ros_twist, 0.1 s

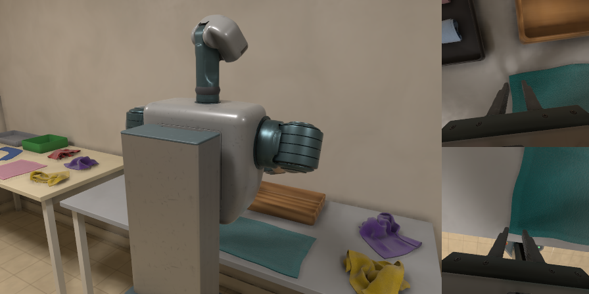R 292 209 847, 0 -9 -100, 3 -100 9, 38. L 529 206 847, 0 -9 -100, -1 -100 9, 35. Base. Camera -666 -417 1532, 85 45 -28, 47 -88 1

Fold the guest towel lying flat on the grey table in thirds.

right_twist: {linear: {x: 0.003, y: 0.001, z: -0.019}, angular: {x: 0.00, y: 0.00, z: 0.00}}
right_gripper: {position: 0.038}
left_twist: {linear: {x: 0.004, y: 0.002, z: -0.021}, angular: {x: 0.00, y: 0.00, z: 0.00}}
left_gripper: {position: 0.035}
cmd_vel: {linear: {x: 0.000, y: 0.000}, angular: {z: 0.00}}
